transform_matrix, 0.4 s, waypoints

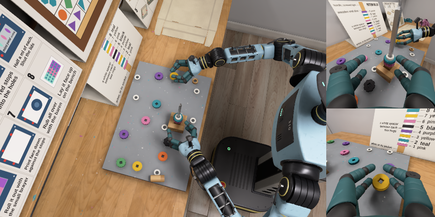R 570 -222 77, 82 43 -38, 46 -89 0, 15, tips 19 -18 129, 19 13 127, -19 28 131, -19 -27 131. L 480 73 154, 59 -71 -38, -77 -64 0, 64, tips 19 40 131, 19 -40 131, -19 -41 131, -19 40 131. Base. Camera 463 433 1264, 9 -37 -93, -97 -26 1
right matrix: 0.334 0.464 0.821 0.570 0.172 -0.886 0.431 -0.222 0.927 -0.003 -0.375 0.077; gripper: 0.015; thumb: 0.019 -0.018 0.129; index: 0.019 0.013 0.127; middle: -0.019 0.028 0.131; ring: -0.019 -0.027 0.131
left matrix: 0.244 -0.766 0.595 0.480 -0.290 -0.643 -0.709 0.073 0.925 0.001 -0.379 0.154; gripper: 0.064; thumb: 0.019 0.040 0.131; index: 0.019 -0.040 0.131; middle: -0.019 -0.041 0.131; ring: -0.019 0.040 0.131
base: 0.000 0.000 0.000

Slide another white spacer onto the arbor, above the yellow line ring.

right matrix: 0.333 0.463 0.822 0.558 0.172 -0.886 0.430 -0.182 0.927 -0.002 -0.375 0.180; gripper: 0.034; thumb: 0.019 -0.025 0.131; index: 0.019 0.025 0.131; middle: -0.019 0.023 0.131; ring: -0.019 -0.023 0.131
left matrix: 0.283 -0.632 0.721 0.502 -0.268 -0.774 -0.573 0.165 0.921 -0.031 -0.389 0.146; thumb: 0.019 0.041 0.131
